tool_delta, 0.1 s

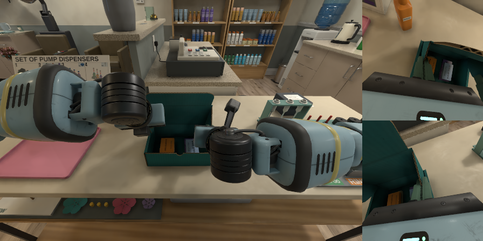R 92 302 339, 3 48 88, 100 4 -6, 2. L -100 283 334, -3 78 62, 99 -4 10, 2. Base. Camera 1226, 0 62 78, 100 0 0

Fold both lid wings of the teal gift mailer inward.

R485503502499514500498 L486499503498514499498
